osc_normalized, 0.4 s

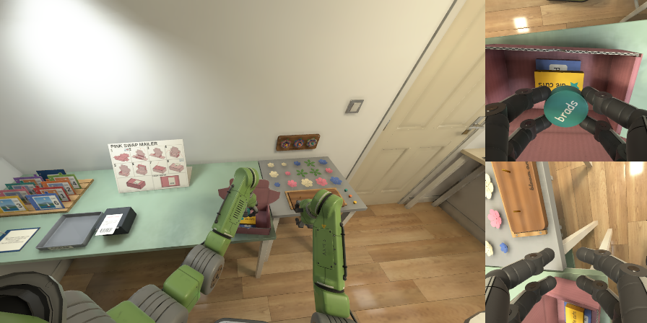R 518 -229 149, 41 0 -91, -91 0 -41, 23, tips 18 -20 147, 18 19 146, -18 19 146, -18 -20 146. L 548 20 106, 6 1 -100, -2 100 1, 33, tips 19 24 146, 18 -25 145, -18 -24 146, -18 23 146. Base. Camera 117 4 799, 75 5 -66, 6 -100 0

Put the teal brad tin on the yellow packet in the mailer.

[0.000, -0.002, -0.001, 0.000, 0.000, 0.000, 0.63, 0.000, 0.000, 0.000, 0.000, 0.000, 0.000, 0.000, 0.000, 0.000, 0.000, 0.000, 0.000, 0.038, -0.074, -0.310, -0.001, 0.003, -0.020, 0.71, 0.000, 0.000, 0.000, 0.000, 0.000, 0.000, 0.000, 0.000, 0.000, 0.000, 0.000, 0.000, 0.000, 0.000, 0.000]
